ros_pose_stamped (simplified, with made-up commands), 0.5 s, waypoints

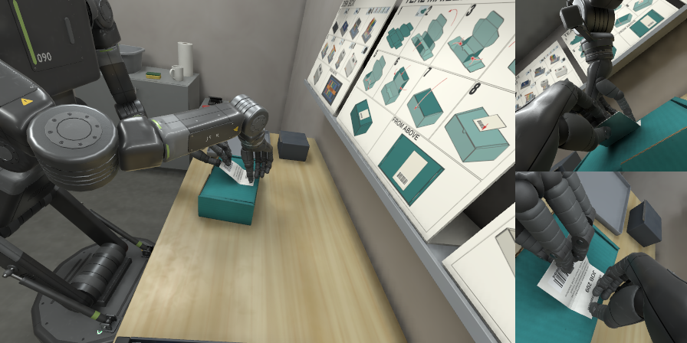R 546 5 909, 14 -14 -98, 13 98 -12, 9, tips 15 34 125, 21 57 124, 4 60 125, -12 60 121, -27 62 109. L 465 18 931, 85 -1 -53, -52 5 -85, 0, tips 15 -41 124, 21 -53 125, 4 -52 125, -13 -52 121, -28 -50 109. Base. Camera 553 -571 1303, 1 84 -55, 99 7 13
right_pose: {position: {x: 0.5458, y: 0.0049, z: 0.9095}, orientation: {x: 0.063, y: 0.993, z: -0.066, w: 0.077}}
right_gripper: {position: 0.0088}
right_thumb: {thumb_x: 0.0150, thumb_y: 0.0344, thumb_z: 0.1248}
right_index: {index_x: 0.0206, index_y: 0.0568, index_z: 0.1242}
right_middle: {middle_x: 0.0040, middle_y: 0.0598, middle_z: 0.1249}
right_ring: {ring_x: -0.0123, ring_y: 0.0602, ring_z: 0.1214}
right_little: {little_x: -0.0273, little_y: 0.0621, little_z: 0.1092}
left_pose: {position: {x: 0.4650, y: 0.0178, z: 0.9314}, orientation: {x: -0.601, y: 0.634, z: -0.339, w: 0.349}}
left_gripper: {position: 0.0000}
left_thumb: {thumb_x: 0.0153, thumb_y: -0.0411, thumb_z: 0.1244}
left_index: {index_x: 0.0207, index_y: -0.0525, index_z: 0.1252}
left_middle: {middle_x: 0.0044, middle_y: -0.0524, middle_z: 0.1253}
left_ring: {ring_x: -0.0125, ring_y: -0.0518, ring_z: 0.1206}
left_little: {little_x: -0.0279, little_y: -0.0504, little_z: 0.1092}
base: {forward: 0.0000, left: 0.0000, turn_left: 0.000}

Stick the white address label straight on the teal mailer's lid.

right_pose: {position: {x: 0.5447, y: 0.0032, z: 0.9018}, orientation: {x: 0.063, y: 0.993, z: -0.070, w: 0.076}}
right_gripper: {position: 0.0128}
right_thumb: {thumb_x: 0.0151, thumb_y: 0.0345, thumb_z: 0.1248}
right_index: {index_x: 0.0218, index_y: 0.0660, index_z: 0.1277}
right_middle: {middle_x: 0.0040, middle_y: 0.0598, middle_z: 0.1248}
right_little: {little_x: -0.0274, little_y: 0.0620, little_z: 0.1092}
left_pose: {position: {x: 0.4685, y: 0.0180, z: 0.9341}, orientation: {x: -0.623, y: 0.649, z: -0.311, w: 0.305}}
left_gripper: {position: 0.0012}
left_thumb: {thumb_x: 0.0152, thumb_y: -0.0383, thumb_z: 0.1246}
left_index: {index_x: 0.0208, index_y: -0.0555, index_z: 0.1253}
left_middle: {middle_x: 0.0043, middle_y: -0.0551, middle_z: 0.1255}
left_ring: {ring_x: -0.0125, ring_y: -0.0544, ring_z: 0.1206}
left_little: {little_x: -0.0279, little_y: -0.0529, little_z: 0.1092}
base: {forward: 0.0001, left: 0.0000, turn_left: 0.000}
